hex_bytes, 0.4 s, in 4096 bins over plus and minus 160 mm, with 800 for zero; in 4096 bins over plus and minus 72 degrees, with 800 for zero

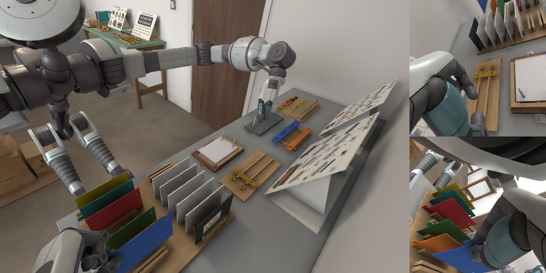R -150 407 145, 32 83 46, -53 -24 81, 0, tips 21 47 152, 25 63 155, 9 54 79. L 255 423 676, 0 100 0, 30 0 95, 12, tips 24 -35 133, 26 -81 135, 8 -54 93. Base. Camera 584, 4 62 79, 100 -6 0

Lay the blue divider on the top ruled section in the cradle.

5A5A2385D8E77E3749FFF80080080080080080080081A7FA800800800800800800E64800800800800800800800800800800800800
